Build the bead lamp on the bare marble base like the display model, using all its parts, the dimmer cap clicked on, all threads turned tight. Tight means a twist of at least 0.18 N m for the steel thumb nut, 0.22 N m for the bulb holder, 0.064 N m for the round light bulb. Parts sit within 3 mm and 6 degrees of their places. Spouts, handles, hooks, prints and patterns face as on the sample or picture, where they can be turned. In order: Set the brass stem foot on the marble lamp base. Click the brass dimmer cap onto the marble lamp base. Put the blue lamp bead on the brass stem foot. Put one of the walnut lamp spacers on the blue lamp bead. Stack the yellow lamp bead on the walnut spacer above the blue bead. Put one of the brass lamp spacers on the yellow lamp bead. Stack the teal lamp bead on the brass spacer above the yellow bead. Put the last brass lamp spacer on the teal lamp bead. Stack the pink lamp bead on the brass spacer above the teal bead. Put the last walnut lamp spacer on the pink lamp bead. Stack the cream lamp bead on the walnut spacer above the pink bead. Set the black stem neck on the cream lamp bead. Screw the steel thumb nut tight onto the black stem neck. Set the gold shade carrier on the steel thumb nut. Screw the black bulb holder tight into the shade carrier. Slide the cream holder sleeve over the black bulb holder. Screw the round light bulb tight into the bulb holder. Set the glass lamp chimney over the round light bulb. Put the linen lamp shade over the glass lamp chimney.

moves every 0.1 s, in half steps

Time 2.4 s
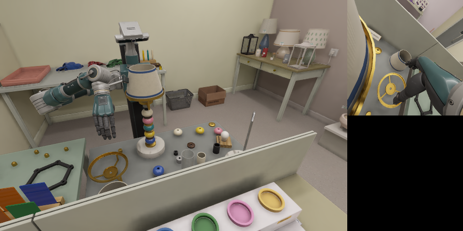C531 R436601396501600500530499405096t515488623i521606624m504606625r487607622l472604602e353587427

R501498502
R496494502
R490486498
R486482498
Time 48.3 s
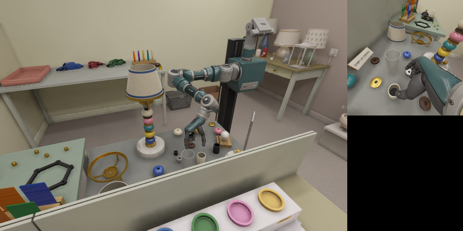C531 R526639409512589457404501474047t515504624i515589625m506544574r491540566l479539560e502587508

R383514479498528501500
R383514475499536503500
R386514467499542503500
R392518462500544500500
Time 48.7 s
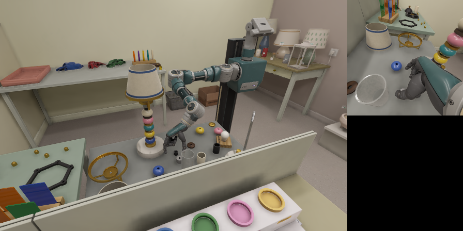C531 R500642403502589455400501497047t515504624i515589625m506544574r491540566l479539560e503587505

R407524461500542500500
R427526465498536501500e526514434
R455526471498524501500e523510447
R476524478499514503500e521508456
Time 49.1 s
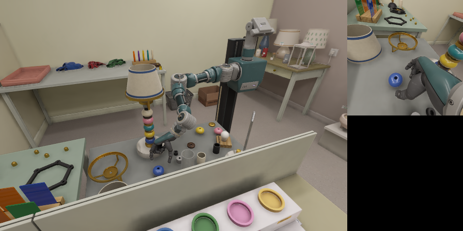C531 R484648396492589456402501522047t515504624i515589625m506544574r491540566l479539560e508590494

R493514490
R499504498
hold
hold
hold
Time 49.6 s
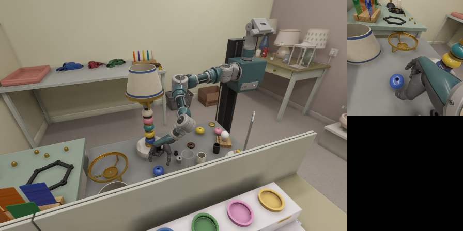C531 R482650394489589456403500524047t515504624i515589625m506544574r491540566l479539560e509591491

hold
R505498502
R505496502
hold
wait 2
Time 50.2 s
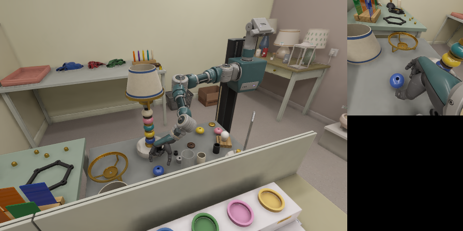C531 R483650394489589456403500524047t515504624i515589625m506544574r491540566l479539560e509591491

R501508497
R498520492
R497532486
R497534484499500498500t500504500i500497500
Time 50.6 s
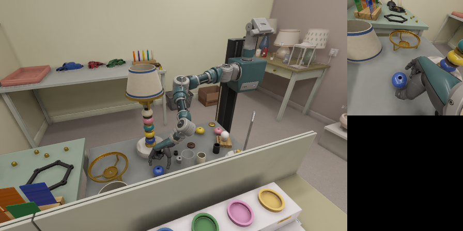C531 R482655391490589456403500524047t515504624i515589625m506544574r491540566l479539560e511592488

R498530487t500510500i500491500
R498520492t500513500i500487500
R500508496t500512500i500488500
R500502500t500510500i500501500
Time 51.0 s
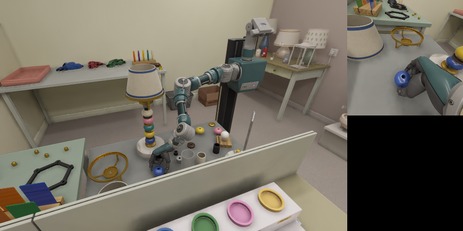C531 R482658389490589456403501524033t515514624i515580625m506544574r491540566l479539560e513594485

Rt500504500i501494500l500500499
Rt500511498i501486498m501500497r500500497l500500498
Rt500516497i502477496l501500497
Rt500517497m500500497
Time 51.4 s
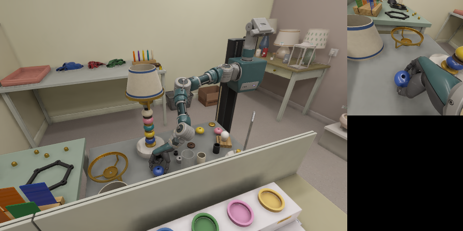C531 R481659389490589456403501524031t516515624i515579625m507544571r491540563l479539557e513594485

R502496504t500521496i502478496m500500497r500500497l501501497
R504480505m500500497
R508458507500498500500m500500497r499500497l500500498
R518430514500494500500m500500497r499500497l500500498
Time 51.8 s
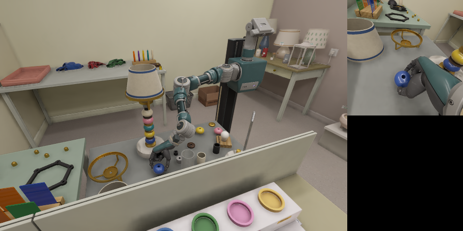C531 R482654390491589456403501523031t515515624i515579625m506544568r490540560l479540555e512593487

R531408523500490500500
R545394529498484501500t502520497m500500497r500501497l500501498
R556388533500480500500
R568390534500476500500m500500497l500501498
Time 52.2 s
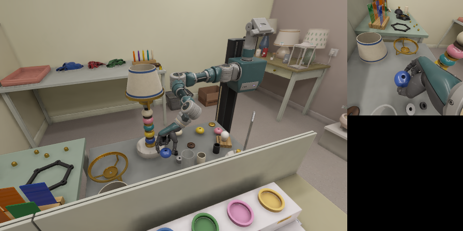C531 R492632396496589455401501512031t515515624i515578625m506544565r490541557l479541552e506588496

R578394531500472500500
R587402524500470500500t502521496m500501498r500501499l500501499
R596408518500468500500
R604416512500470500500
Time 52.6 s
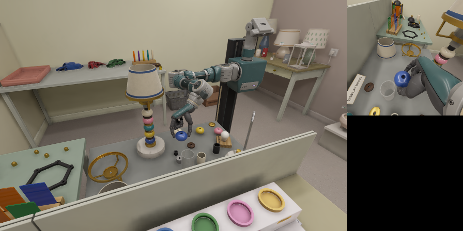C531 R510612400505589455400500490032t515515624i515578625m506545563r490542556l478541551e504587501

R609422509500472500500r499502499
R614426504502474499500
R614430502502478499500e522486454
R615432499500482500500e529480446
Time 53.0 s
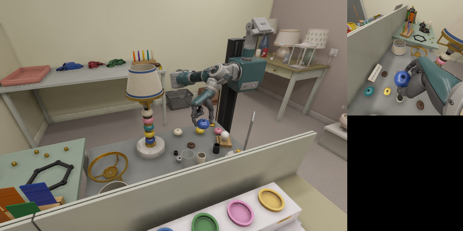C531 R531599401511589457403500475032t515515624i515578625m506545563r490543556l478542551e507585494

R616432501500486500500e536474438
R616432501500488500500
R618434500499490498500
R618438500499494498500
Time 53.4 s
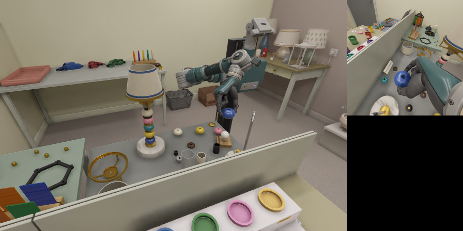C531 R555586401515589458406500466032t515515624i515578625m506545563r489543556l478542551e517579480

R616442501500496500500e566454434
R608456503500496500500e558442454
R593470503e549442469
R562494503e531460485
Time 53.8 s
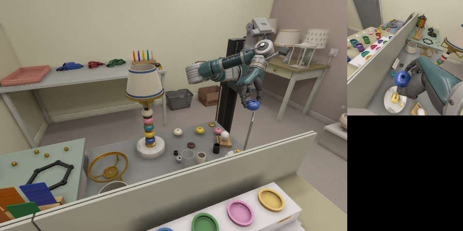C531 R579576401517589458407500464032t515515624i515578625m506545563r489543556l478542551e529568469

R537512502e513478496
R517514503e503492501
hold
hold
hold
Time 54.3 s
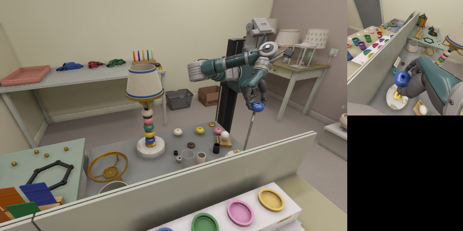C531 R582579401517589458407501464032t515515624i515578625m506545563r489543556l478542551e531565468

hold
hold
R499498503
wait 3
R502500504
R500504504e492500506
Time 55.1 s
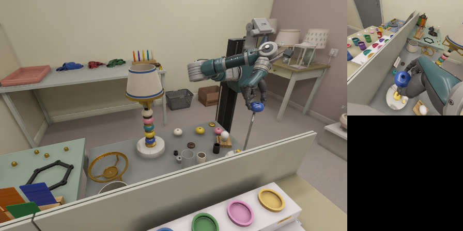C531 R582579401517589458407501464032t515515624i515578625m506545563r489543556l478542551e531565468

R498506505499500498500e491496509
R500506504e491496509
R502506504e495494507
R502508504e496494506
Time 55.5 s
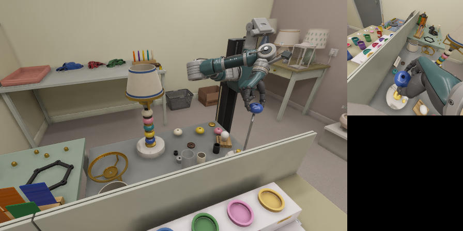C531 R581581401518589458407502464032t515515624i515578625m506545563r489543556l478542551e530564470

R502504504e495494507
R502502504
hold
hold
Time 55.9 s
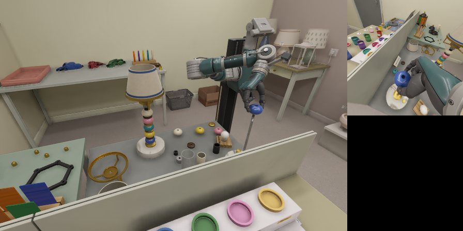C531 R582582401518589458407501464032t515515624i515578625m506545563r489543556l478542551e529563470

hold
R502516504
R502540504
R501568502
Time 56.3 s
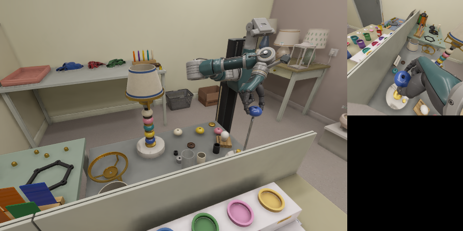C531 R582586401518589458407502464032t516515624i515579625m506545563r489543556l478542551e529565470

R501586502
R502604504
R502614504e486538503
R502618504e489538501
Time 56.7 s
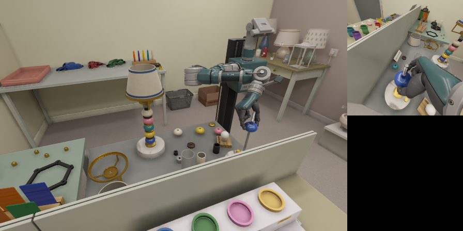C531 R582606401518589458407501464032t516515624i515579625m506545563r489543556l478542551e526573470

R502618504e495538498
R500618504e498540496
R502614504e498534496
R502600504
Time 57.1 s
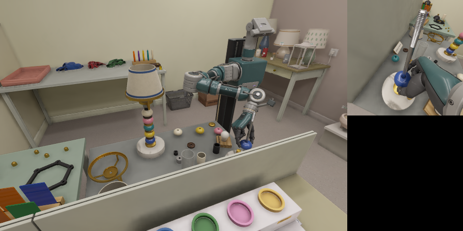C531 R582631401518589458407501464032t516515624i515579625m506545563r489543556l478542551e526580470

R501582502t500521496
R501558502
R502538504
R502516504
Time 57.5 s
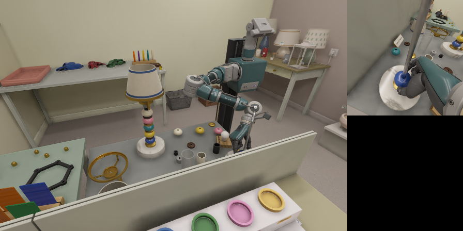C531 R582645401518589458407501464032t515515624i515579625m506545563r489543556l478542551e527585468

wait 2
Rt501520497i502481497
R501498502t500516498i501485499m500500501
Rt500502502i501499502m500499503r500499502
Rt500486502i500513502m500498507l500500501
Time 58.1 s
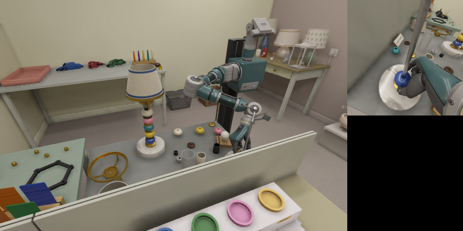C531 R582646401518589458407502464032t515515625i515580626m506545564r490543556l478542551e527585468

Rt500477500i500525498m500499509r500499505l500499503
Rt501479498m500500509r501498506l501498504
Rt500484496i500514496r500499504l501498507
hold
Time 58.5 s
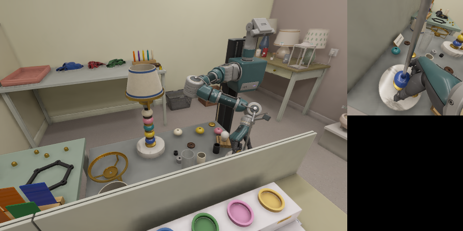C531 R582646401518589458407502464066t515492624i515604624m506543574r490541562l479540556e527585468

Rr500500502
Rt500498500
Rr500500502
Rr500500502
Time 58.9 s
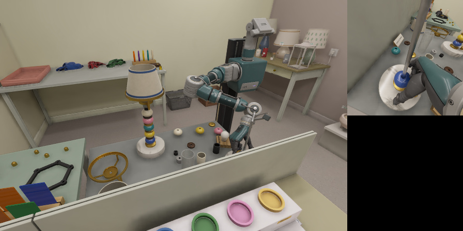C531 R582646401518589458407502464071t515487623i515602625m506544575r490541564l479539559e527585468

hold
R501496506
R495486516
R483474528t500507501i500497500
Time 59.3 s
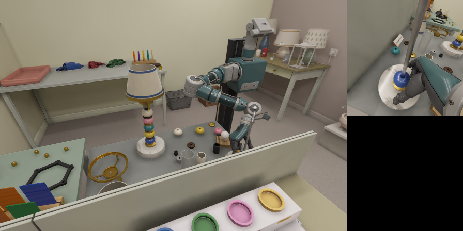C531 R581645402518589458407501464070t515488623i515602625m506544575r490541565l479539559e526585469

R462462541500502500500t500513501i500491500
R441456542503504501500t500515500i500490500
R418456523503504501500t500513495i500493499
R402458495503504501500t500512489i500492491e451496569
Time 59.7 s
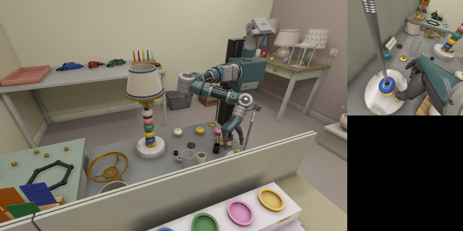C531 R570637409517589459406502466048t515504623i515591625m506544575r490541565l479539559e516584480

R396462464t500506493i500490486e463498556
R399464440501498502500t500503494i500496492e478498537
R407466423501496502500t500502495i500498493
R413468413501496502500t500505496i500498501m500500499
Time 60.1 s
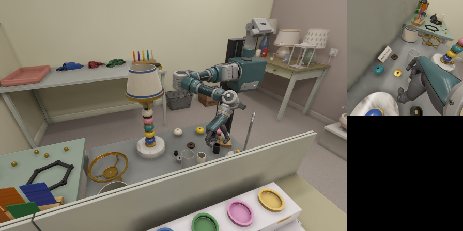C531 R548629398516590460406502465037t515511614i515583615m506544575r490541565l479539559e510584489

R418470406501496502500t500502496i500498496m500500499
R423476402499496503500t500505498i500497500
R427488397t500507498i501493499m500500497r500500497l500500497
R435502398501504502500t500499500i500501499m500500501r500500501l500500501e547486437
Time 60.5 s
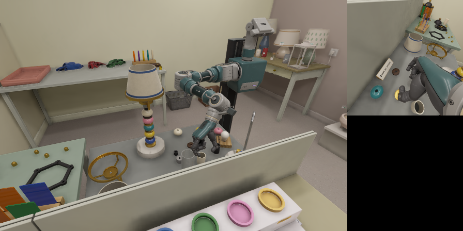C531 R531625377517591461407501463029t515517610i515578613m506544573r490541565l479539559e514583483

R449526405501514502500m500500501l500500501
R467548418499522503500r500500502
R485584438501532502500
R499602458501538502500
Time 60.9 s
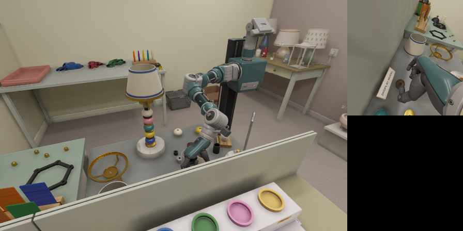C531 R522635360511591461403502476033t515513610i515581611m506544574r490541566l478539560e528583468

R506606479499536503500
R506594495499528503500
R500570504501518502500
R499546507e525520488
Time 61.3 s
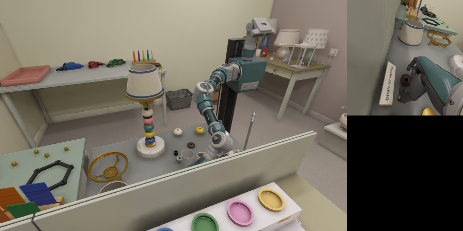C531 R522654357502592460400501497034t515513610i515581611m506544574r490541566l478539560e539592459

R499522507
hold
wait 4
R504496503
hold
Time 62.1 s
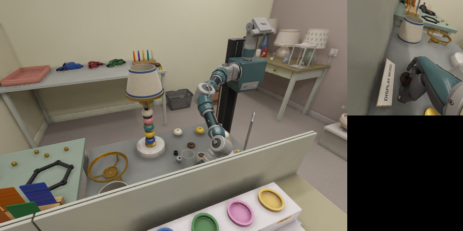C531 R522657357502592461400501497034t515513610i515581611m506544574r490541566l478539560e540593458

hold
hold
R489510510498502501500
R480524514
R482536513
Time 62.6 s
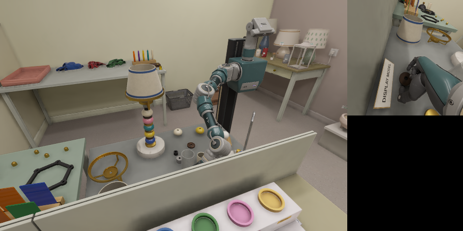C531 R520660358501592460400500498034t515513610i515581611m506544574r490541566l478539560e539594459

R490534507t501502496i501497496
R499524503t501505496i501495496
R502512504
Rt500505499i501496500
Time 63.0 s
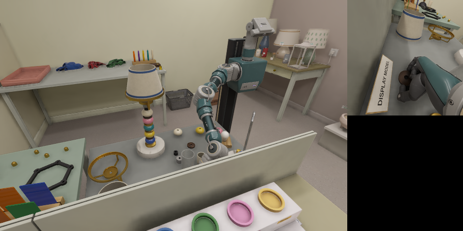C531 R519665359501592460400500498028t517517607i516577607m506544574r490541566l478539560e540597459

Rt500505500i501495500
Rt499501500i500499500
Rt500506499i501495498m500500499r500500499l501500499
Rt500512497i501489496m500500497r500500497l501500497
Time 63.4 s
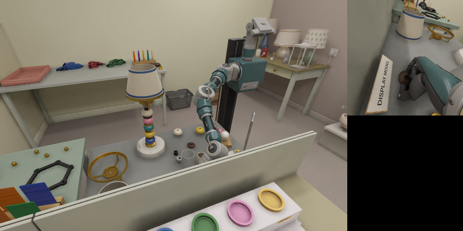C531 R519665359501592460400500498026t517518606i517575607m506544574r490541566l479539560e540597459

R502498504t501516496i502485495
Rm500500497r500500497
Rt501516496i503485495m500500497r500500497l500500498
R502496504m500500497l501500498
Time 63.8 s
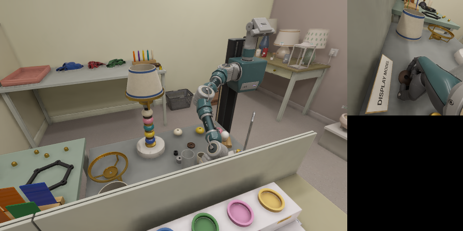C531 R519665359501592460400500498024t517520607i517574607m506544570r490540562l479539556e540597459

R505480502500498500500m500500497r500500497l501501498
R512458501500492500500t501516495m500500497r500500497l500501498
R530432497500482500500
R547416495500470500500m500500497r500501497l500500498
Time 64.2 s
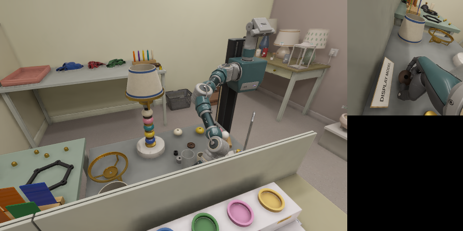C531 R521658358504592460400500492024t517520607i518575607m506544566r490540559l479540554e537593461

R569404495500460500500t501514496i501486495m500500497l500501498e469456519
R580400501500456500500t501509497i500491497
R588398508500460500500t501506498i500493498m500501498r499501498l500501498
R587400518500466500500t501508498i501492498e482460518
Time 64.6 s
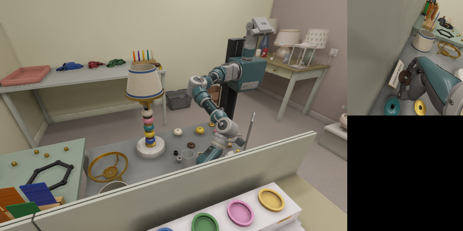C531 R537638358514592463407500464024t517520607i516575607m506544563r490541557l478541552e530584465

R585398527499474498500t500509498i501491498r499501499
R582398536499482498500t500511497i501489497r500501500
R579398544500490500500t501513496i502488496
R577400552500494500500t501515496i502486495r500501500
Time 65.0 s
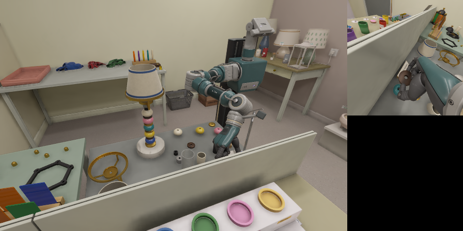C531 R555617365519592465413500451025t517520607i516575607m506545563r490542556l478542551e528577468

R573400558500500500500t501516495i502485494
R569400564502504499500e508460503
R567402569502510499500e513456500
R566406575500514500500e519456497
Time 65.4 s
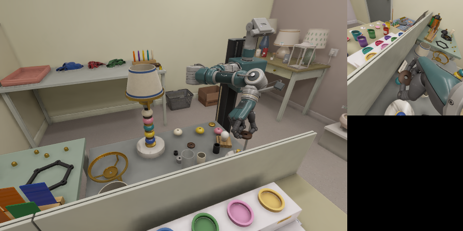C531 R569597377519591464412500453025t517520607i516575607m506545563r490543556l478542551e529569469

R563414578500518500500
R556424582502520499500
R545452578502520499500e519466497
R533480566502520499500e512464505
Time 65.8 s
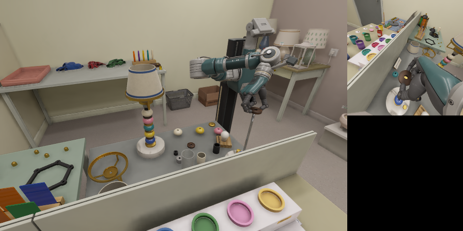C531 R580582393514591462406500465025t517520607i516575607m506545563r490543556l478542551e533561468

R519510544502516499500e505474506
R511528523e501486506
R504524509t501514496i502486496e497498504
R502508504t500509498i501491498e498502501
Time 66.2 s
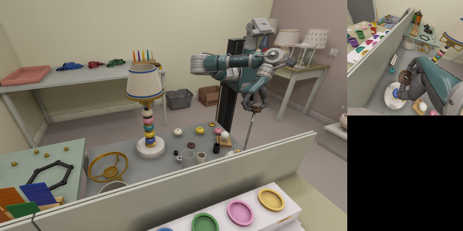C531 R582585399512592462404501471025t517520607i516575607m506545563r490543556l478542551e534557470

R502500504500502500500t500507498i501493498
hold
Rt501508498i501492498
R501498502t501510497i501490497
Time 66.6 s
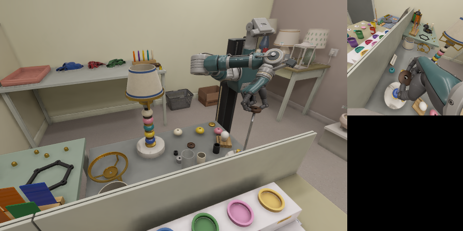C531 R582586399512592462404501472025t517520606i516575607m506545563r490543556l478542551e534557469

R501502502499500498500t501512497i502488496
R500504500497500495500t501514496i502487495
R500508500t501515496i502485495
R501508502t501516495
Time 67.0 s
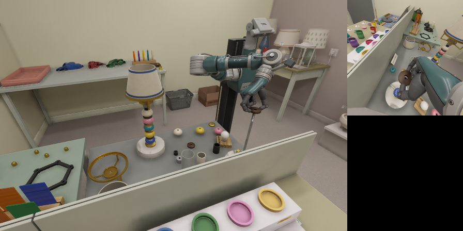C531 R582587399514591461404503472025t517520607i516574607m506545563r490543556l478542551e533558470

R502508504
R502508504
Rt501514496i502486495
Rt500509498i501491498
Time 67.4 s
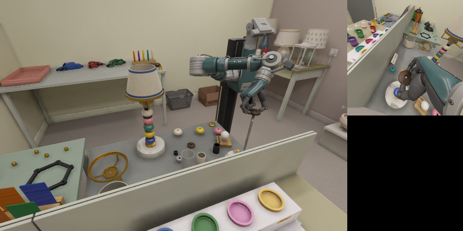C531 R582588399514591461404503472025t517520607i516575607m506545563r490543556l478542551e533559469

Rt500507498i501493498
hold
R501502502
R501520502498498501500t501509498i501491498
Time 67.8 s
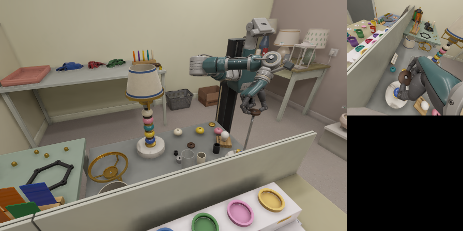C531 R582589399514591461404503472025t517520606i516575607m506545563r490543556l478542551e533559470

R501544502t501510497i502490497
R502572504t501512497i502488496e490524498
R501594502t501514496i502487495e493530495
R502612504t501515496i502485495e494538492
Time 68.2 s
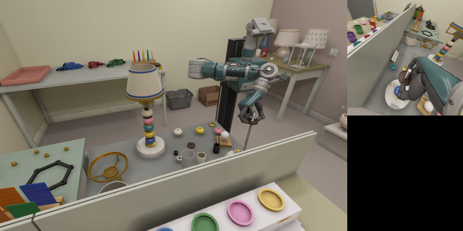C531 R582602399514591460404502472025t517520606i517574607m506545563r490543556l478542551e531563469

R501622502t501516495e496540491
R501624502
R502622504
R501610502
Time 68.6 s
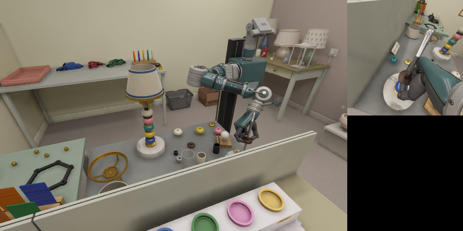C531 R582628399514591460404502472024t517520607i516574607m506545563r490543556l478542551e531572467

R501592502t501511497i502489497e507530488
R501564502t500509497i501491497
R501542502t501507498i501493498
R501520502
